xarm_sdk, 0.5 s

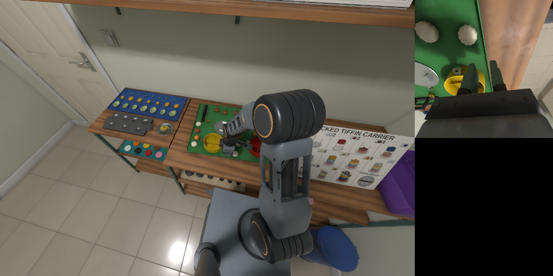R 399 171 74, 1 -1 -100, -99 -10 -1, 26. Base. Head 14 55. Camera 10 185 744, 55 14 -82, 25 -97 0
arm.set_servo_cartesian([398.9, 171.5, 74.3, -179.7, -0.3, -84.0])
arm.set_gripper_position(235)
base.move(0.0, 0.0, 0.0)
head.move(14.5, 55.5)

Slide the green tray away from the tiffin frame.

arm.set_servo_cartesian([400.4, 181.2, 71.2, -179.4, -0.1, -85.1])
